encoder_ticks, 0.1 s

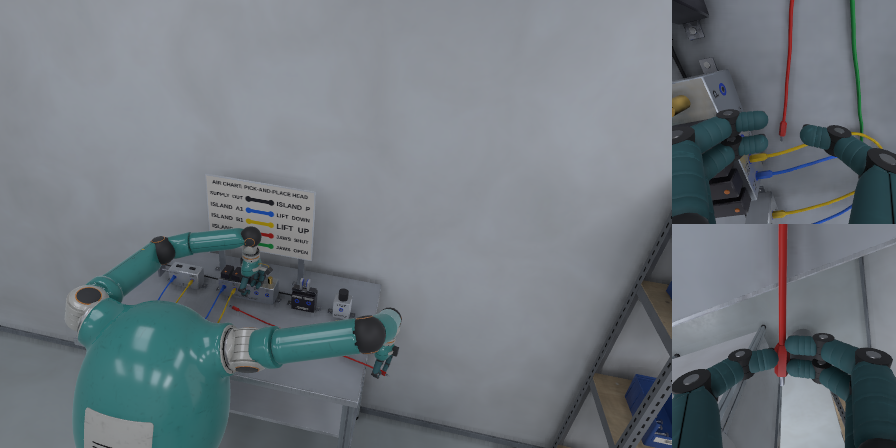R joints 45 115 -64 98 113 -57 11, 321 -594 19, -1 1 -100, 96 -28 -1, 6, tips 0 -14 129, 12 9 131, -12 9 131. L joints 104 18 -62 73 85 -100 62, 475 -89 125, 0 0 -100, -97 25 0, 27, tips 0 22 129, 12 -21 131, -12 -21 130. Torso joints 452. Base. Camera -813 -580 1258, 84 13 -52, 20 -98 8
2565,3354,1320,3159,3335,1402,2168,6,0,-14,129,12,9,131,-12,9,131,3235,2255,1339,2884,3014,906,2752,27,0,22,129,12,-21,131,-12,-21,130,452,0,0,2048

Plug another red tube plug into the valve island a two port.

2551,3354,1293,3074,3393,1404,2057,0,0,-7,125,12,3,127,-12,3,127,3236,2254,1339,2884,3014,906,2752,26,0,23,129,12,-21,131,-12,-21,130,452,0,0,2048
